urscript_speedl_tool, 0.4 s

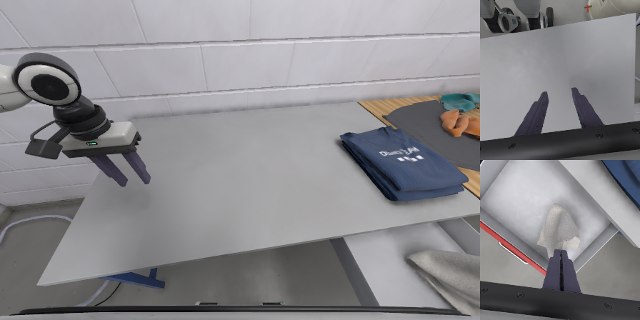R 676 407 41, 4 100 5, 74 -6 67, 3. L -285 357 251, 0 100 0, -99 0 -14, 50. Base. Head 0 48. Camera 1326, 0 74 67, 100 0 0

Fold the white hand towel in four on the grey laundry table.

speedl(in_tool([0.054, 0.002, -0.162, -0.09, 0.03, -0.49]), a=5) # right
rq_move(252) # right
speedl(in_tool([0.000, 0.000, 0.000, 0.00, 0.00, 0.00]), a=5) # left
rq_move(156) # left
set_base([0.000, 0.000, 0.000])
set_head([0.00, 0.00])
